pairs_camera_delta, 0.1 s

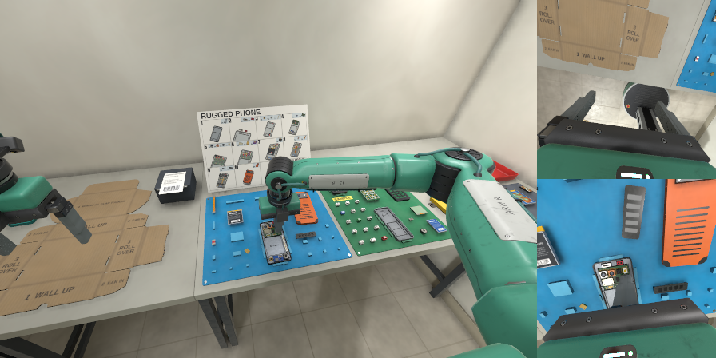R 31 151 662, 0 78 62, 98 -12 15, 0. L -390 108 370, 0 78 62, 98 -12 15, 110. Base. Camera 552, 0 -78 -62

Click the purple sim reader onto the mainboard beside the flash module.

R: position x=+0 y=+6 z=+5 rotation rx=+0.1 ry=+0.0 rz=+0.1 | L: position x=+0 y=+0 z=+0 rotation rx=+0.0 ry=+0.0 rz=+0.0 | base forward=+0 left=+0 turn_left=+0.0
